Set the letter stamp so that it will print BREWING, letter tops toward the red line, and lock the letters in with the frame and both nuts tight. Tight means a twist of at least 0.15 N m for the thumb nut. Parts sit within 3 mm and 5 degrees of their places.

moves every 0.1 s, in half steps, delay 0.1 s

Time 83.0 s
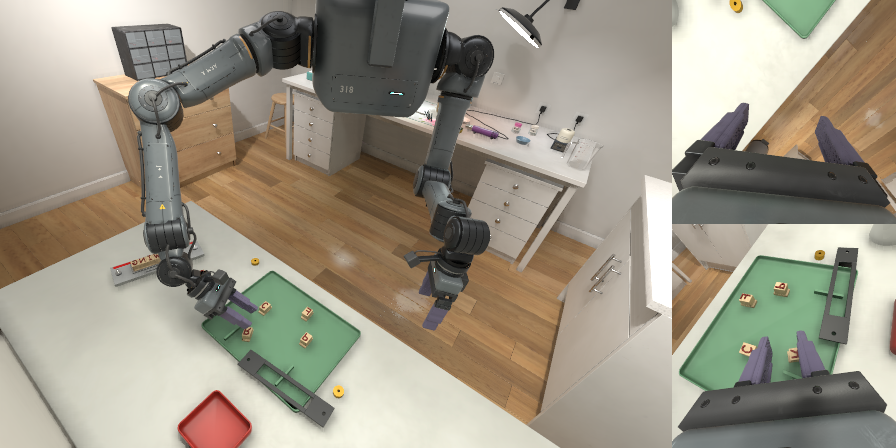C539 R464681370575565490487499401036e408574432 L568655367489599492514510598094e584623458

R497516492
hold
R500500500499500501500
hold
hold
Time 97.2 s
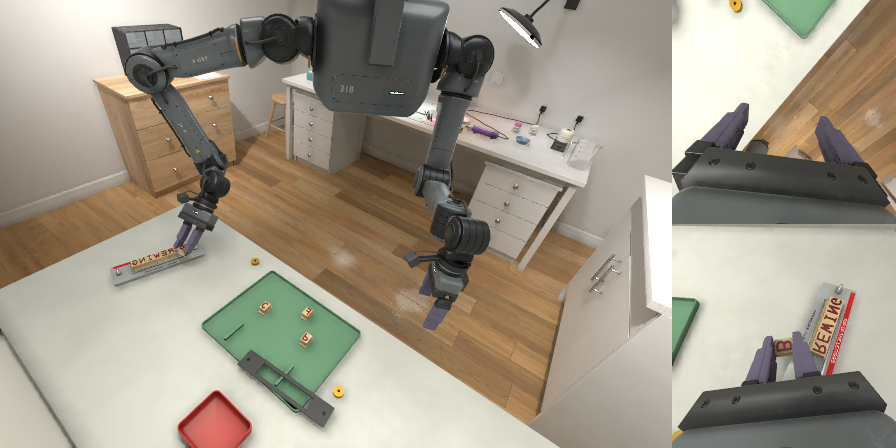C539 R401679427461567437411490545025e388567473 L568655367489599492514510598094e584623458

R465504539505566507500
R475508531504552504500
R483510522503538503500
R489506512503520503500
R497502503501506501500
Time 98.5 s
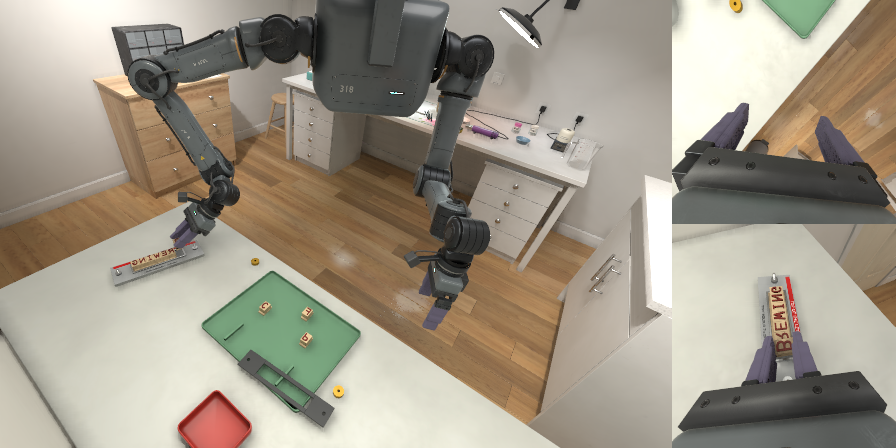C539 R394682435433566466443484581025e390571472 L568655367489599492514510598094e584623458

R499522499500500500500
R499516499
R499512499
R499508499
R500506500
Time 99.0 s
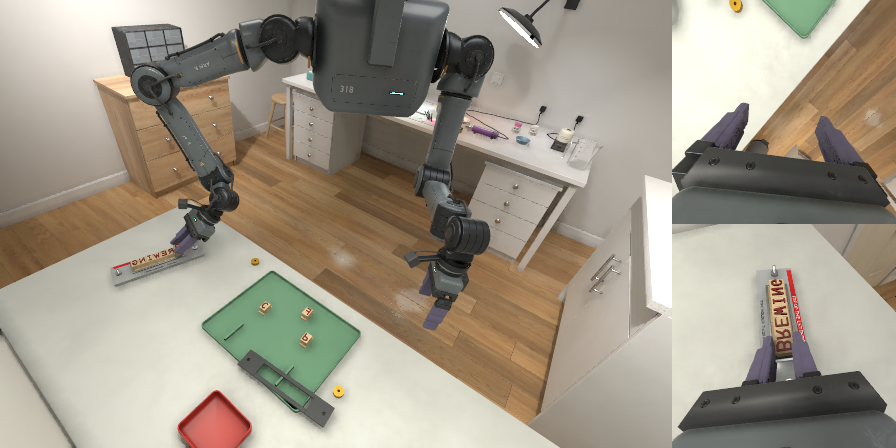C539 R393687435433566466443485581025e391575471 L568655367489599492514510598094e584623458

R500504497
R501502496499500499500
R500504500487500491500
R497504503477500484500
R496504502482500490500
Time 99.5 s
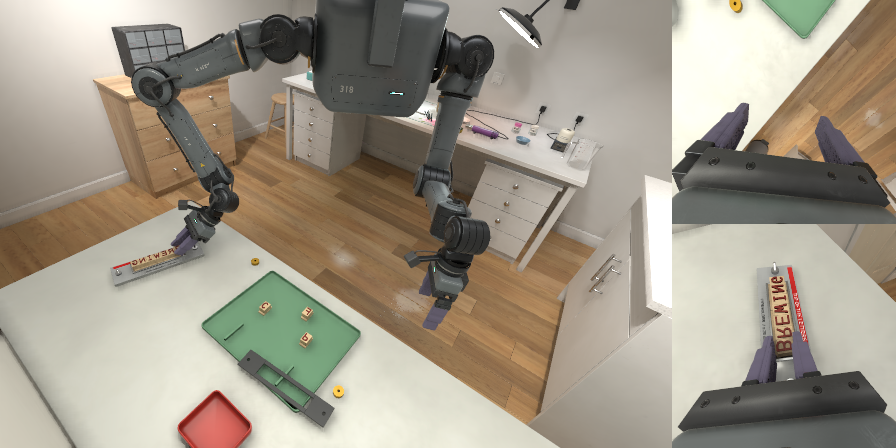C539 R393688435435567463443490581025e391575471 L568655367489599492514510598094e584623458

hold
R497500500500500500500
hold
hold
R499500499
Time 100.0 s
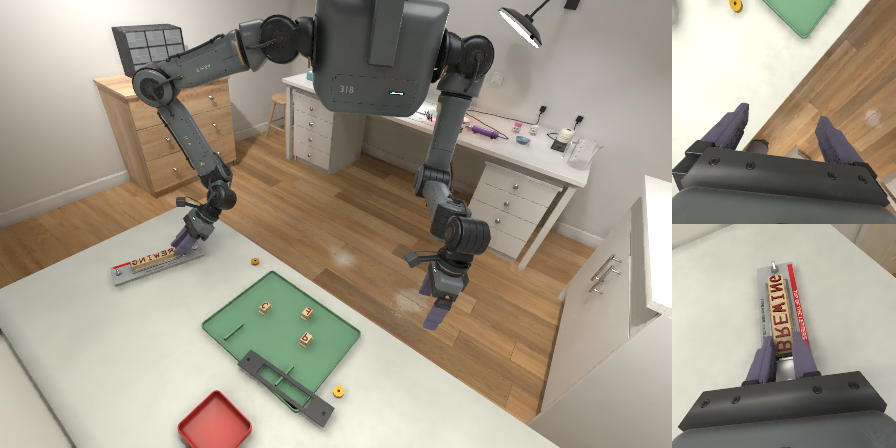C539 R393689435439567458442499582025e391575472 L568655367489599492514510598094e584623458

hold
hold
hold
hold
hold
R500500500500500500514
R500500500500500500511
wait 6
R503476497500498500522
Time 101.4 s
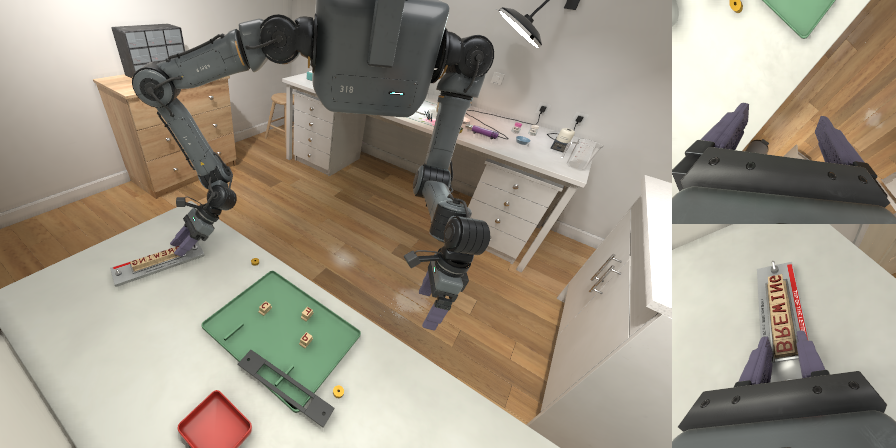C539 R393689435439567458442498582036e391575472 L568655367489599492514510598094e584623458

R512454487500492500500
R533464457499478501500
R562486429499464501500
R577498416499456501500
R575500414499454501500
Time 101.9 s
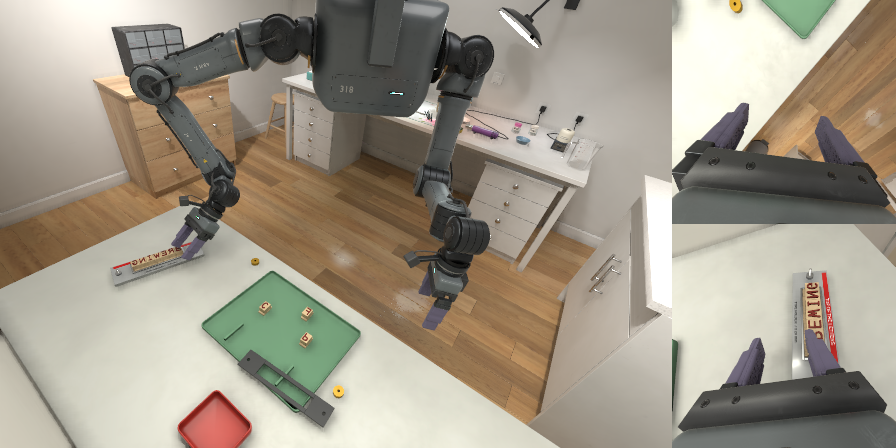C539 R403682424448567446427498568058e391574471 L568655367489599492514510598094e584623458

R575500414499454501500
R577500416499454501500
R578502417499454499500
R577502418499456499500
R578500420499456499500e507500469
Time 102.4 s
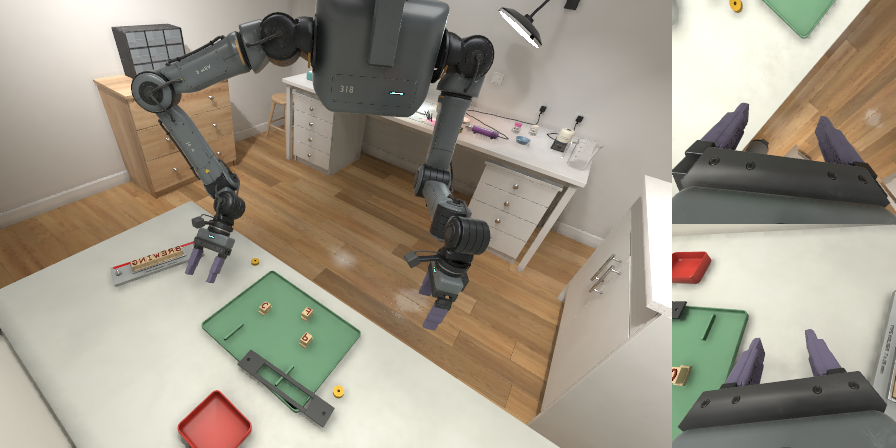C539 R426682398478565428404498527058e394578464 L568655367489599492514510598094e584623458

R580500418499454499500
R577498418500454500500
R578500423500454500500
R577500424499454499500
R577500424499456499500
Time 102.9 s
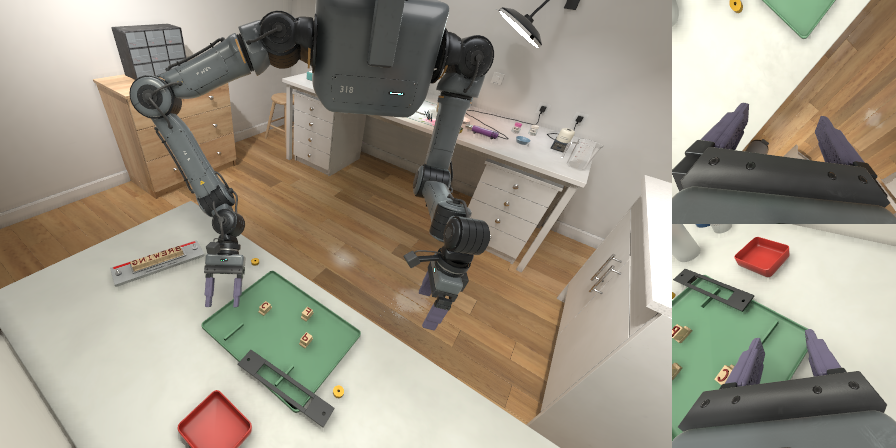C539 R446682378508565424401498488058e396579456 L568655367489599492514510598094e584624458

R577500424501456499500
R578500425501454499500
R577498424499454499500
R576500426499456499500e546506431
R577500427501456499500e555506428
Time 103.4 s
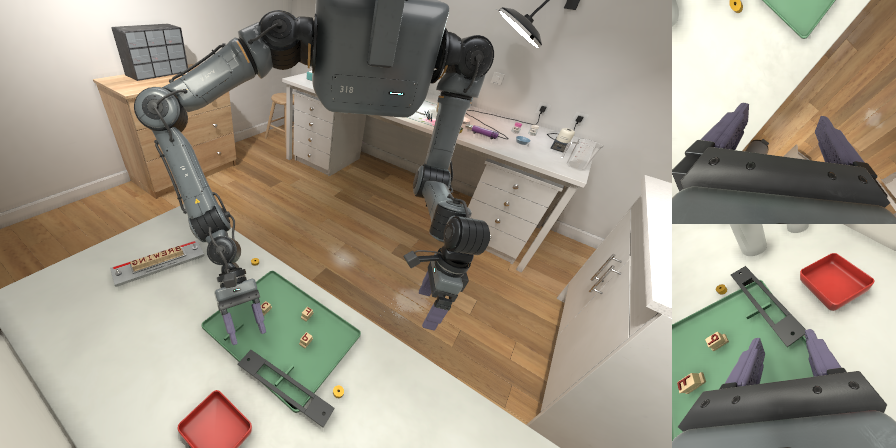C539 R468682357540563434415499447058e404582443 L568655367489599492514510598094e584624458

R576498426500454500500
R573500428499456499500
R569504436501460499500
R551508452501470499500
R530512470500482500500
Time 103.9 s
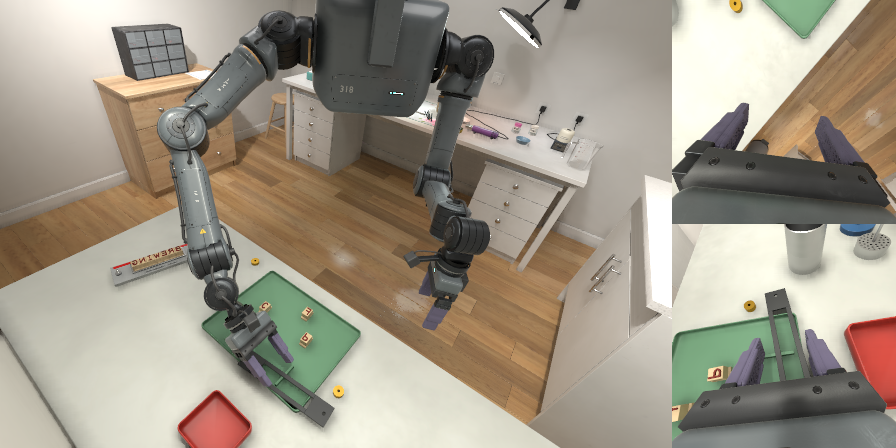C539 R489683336565563456444500417058e428586421 L568655366489599492514510598094e584623458

R509512490500492500500
hold
R500502500
hold
hold
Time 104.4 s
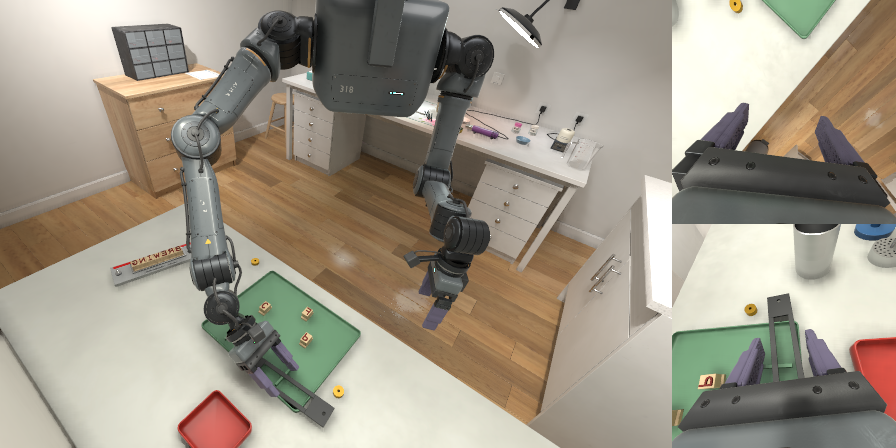C539 R490685335566563459448500415058e432587419 L568655367489599492514510598094e584623458

hold
hold
R501510499
R503520500
R503524500
R500524497
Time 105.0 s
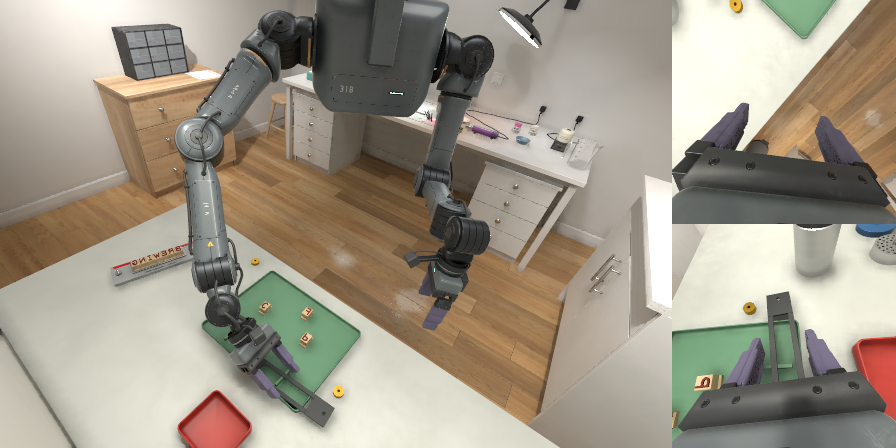C539 R491687335566563459447500415058e434589419 L568655367489599492514510598094e584623458

R500520497
R500514500
R499506501
hold
R500500500
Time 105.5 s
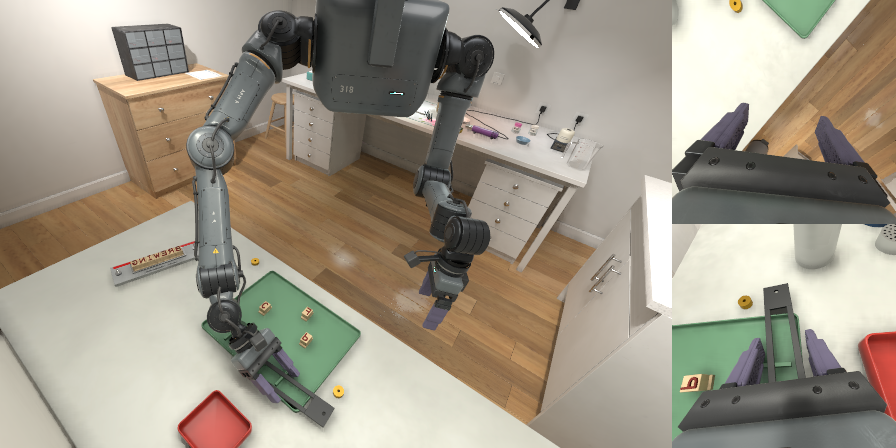C539 R491691335566563459447500415058e438593419 L568655367489599492514510598094e584623458

R500500500500500500482
hold
hold
hold
hold
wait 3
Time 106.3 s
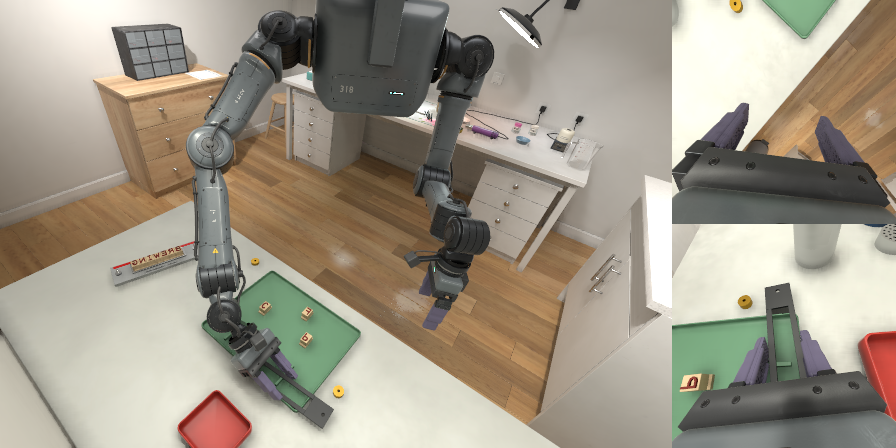C539 R491691335566563459447500415045e438593419 L568655367489599492514510598094e584623458

R499474501500502500500
R490452508500506500500
R459458527499520501500
R430478553497534500500
R417494568497542500500
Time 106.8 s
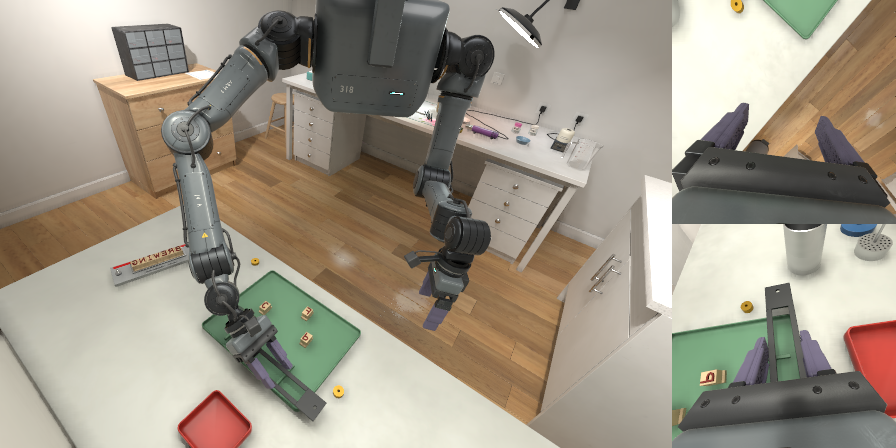C539 R485684339560563451438498422045e426587423 L568655366489599492514510598094e584623458

R415498566497544500500
R417498565499544501500
R414500565499544501500
R413502567497544503500
R414500568497546503500e464488551
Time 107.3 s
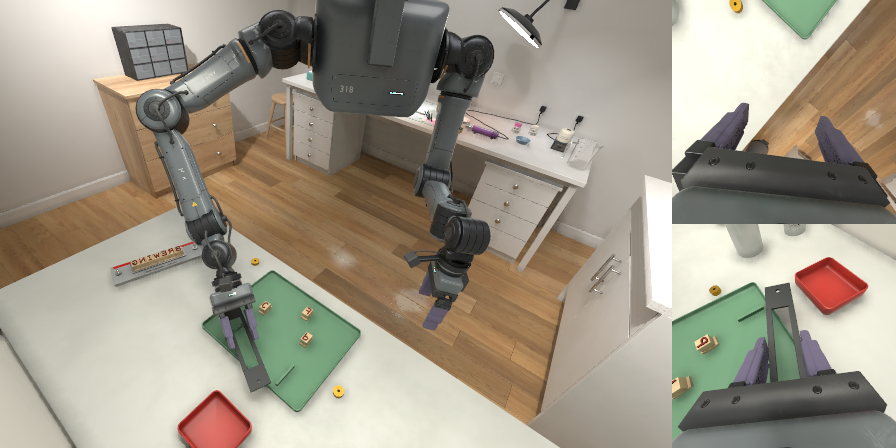C539 R461683358534563430411496454045e405583443 L568655367489599492514510598094e583623458

R414500568497546503500e471486544
R413500569499544501500
R411502571500544503500
R411502571499544504500
R413500569499544504500
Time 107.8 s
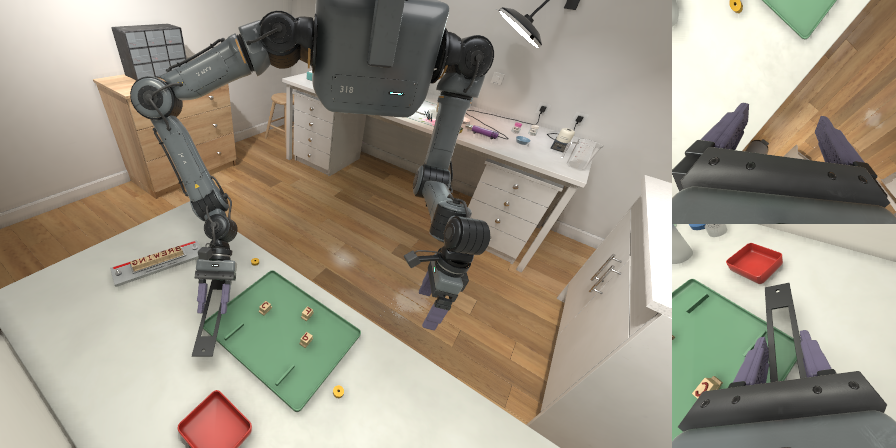C539 R436683377499562422400493495045e397579456 L568655367489599492514510598094e584624458

R413500572500546503500
R413502572500546503500
R414502574500544503500
R413500575502544504500
R413500575502546504500
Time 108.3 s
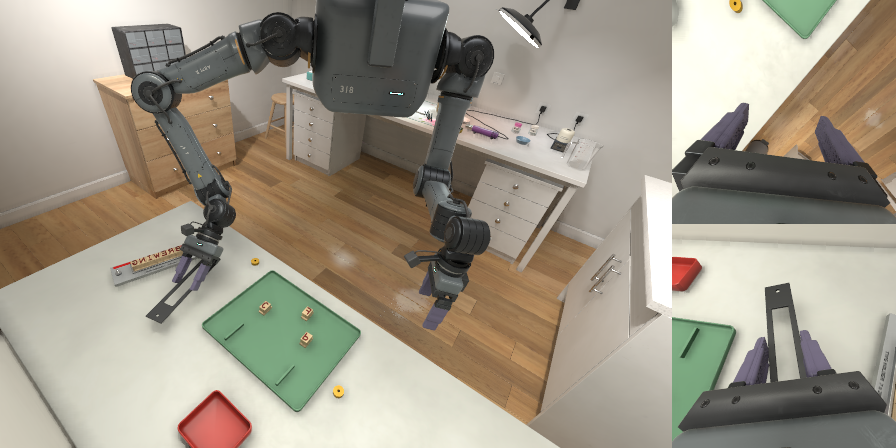C539 R412683398465562430408491537045e393578464 L568655367489599492514510598094e584624458

R413500575500546503500
R415502576500544503500
R419500575503542503500
R427500569503540503500
R442500555501532501500
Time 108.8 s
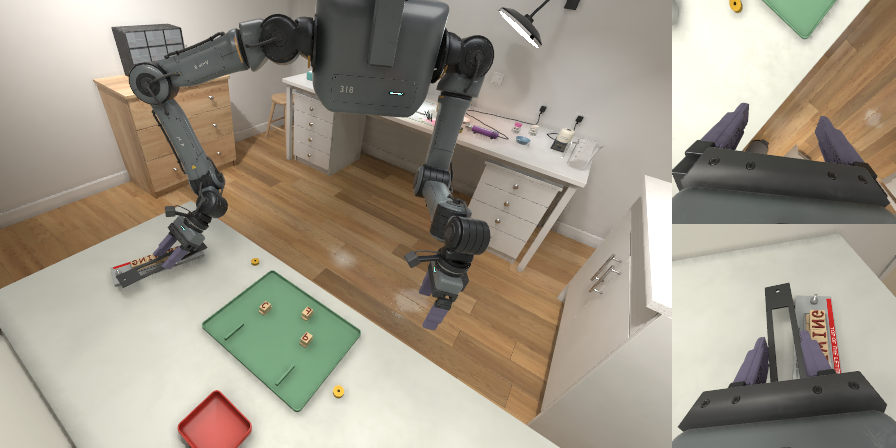C539 R389683419438562451431488572045e391574470 L568655367489599492514510598094e584624458

R458500540501524501500
R477498522
R492498506500504500500
hold
hold
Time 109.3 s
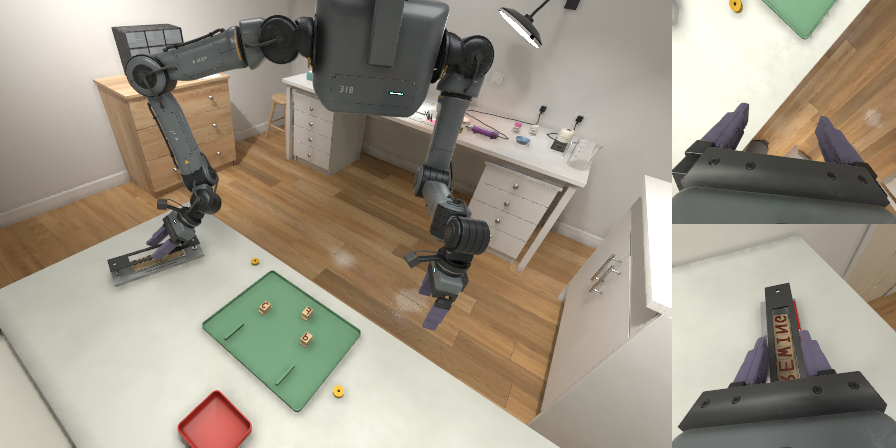C539 R380683426431561461443487581045e389570472 L568655367489599492514510598094e584624458

hold
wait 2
R501504499501500499500
R503510497503500497500
R501512499
R500512500
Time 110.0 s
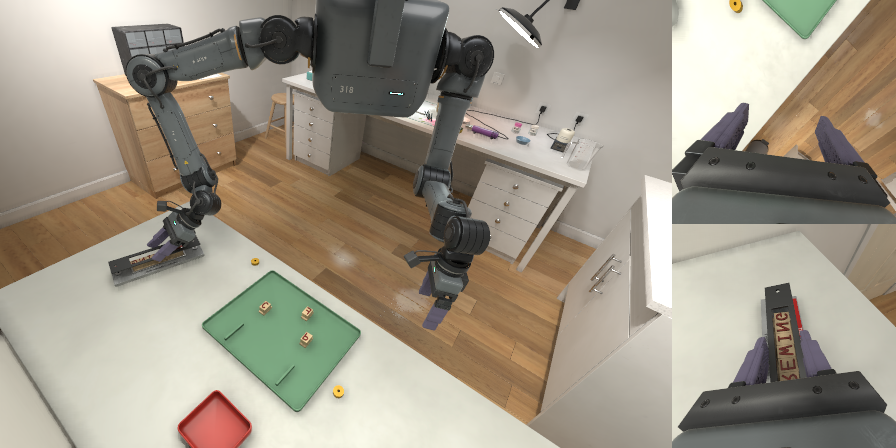C539 R381684425432563462443487581045e389570472 L568655367489599492514510598094e584624458

R500512500
R500510500
R499504501
R497502503499500499500
R497504503488500492500
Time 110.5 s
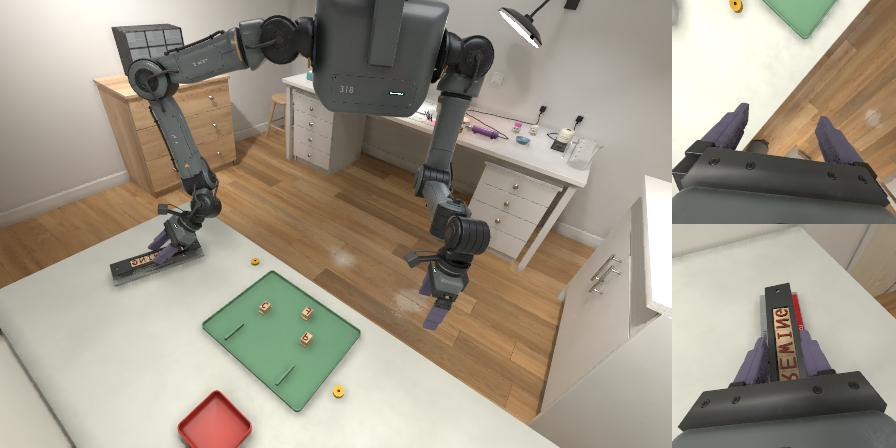C539 R381687426432563462443487581045e390572472 L568655367489599492514510598094e584624458

R499506501481500488500
R499508501487500491500
R501510499
R501512499
R500510500
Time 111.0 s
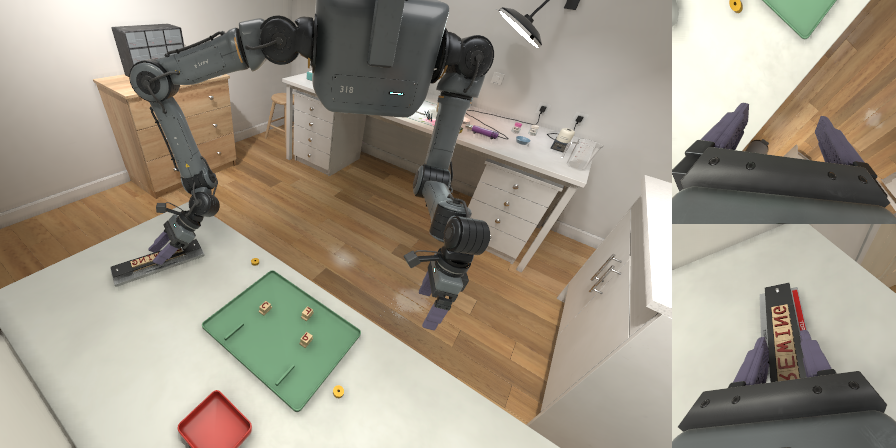C539 R381689426436563456442499582045e390573473 L568655367489599492514510598094e584624458

R500506500
R500504500
hold
hold
hold
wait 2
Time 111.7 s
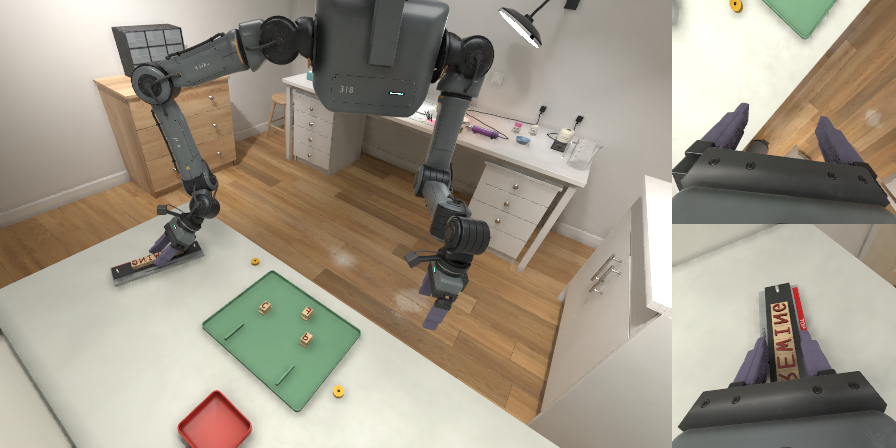C539 R381690426436563456442499582045e391575472 L568655367489599492514510598094e584624458

R500502500500500500514
R500502500500500500509
hold
hold
hold
R500500500
